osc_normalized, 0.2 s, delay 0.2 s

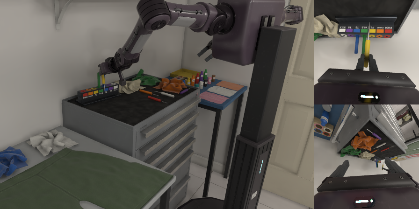R 404 -188 1158, 35 66 -67, -88 47 0, 110. L 517 437 1124, 86 -5 -51, 6 100 1, 13. Base. Camera -652 1168 1545, 67 -64 -39, -67 -74 7

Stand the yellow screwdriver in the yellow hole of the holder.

[0.000, 0.000, 0.000, 0.000, 0.000, 0.000, -1.00, 0.113, 0.020, 0.046, 0.017, -0.148, 0.176, 1.00, 0.000, 0.000, 0.000]
